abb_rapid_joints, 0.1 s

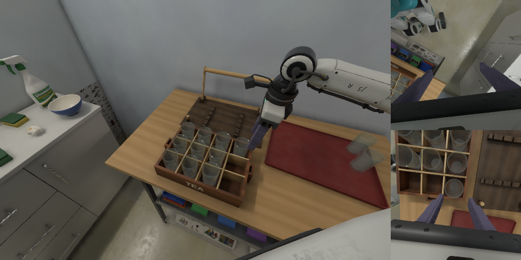R joints 74 70 -70 114 -93 91 -6, 422 -317 124, 7 8 -99, 75 -66 0, 66. L joints -5 124 28 114 -50 92 -144, 338 331 322, 0 0 -100, 0 100 0, 128. Torso joints 371. Base. Head -17 46. Camera 147 -23 522, 67 -21 -72, -30 -96 0
T_ROB_R: MoveAbsJ [73.8,69.8,-69.9,113.9,-92.7,90.7,-5.7], vmax, fine, tool0;
T_ROB_R: g_MoveTo 66.3;
T_ROB_L: MoveAbsJ [-5.3,124.3,27.7,114.5,-50.5,92.2,-144.4], vmax, fine, tool0;
T_ROB_L: g_MoveTo 128.0;
Set_torso [371.4];
Set_base [0.0,0.0,0.0];
Set_head [-17.2,45.7];

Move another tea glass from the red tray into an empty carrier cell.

T_ROB_R: MoveAbsJ [72.6,77.8,-68.5,114.4,-90.2,90.0,-10.3], vmax, fine, tool0;
Set_base [-0.3,0.0,0.0];
Set_head [-17.0,45.7];
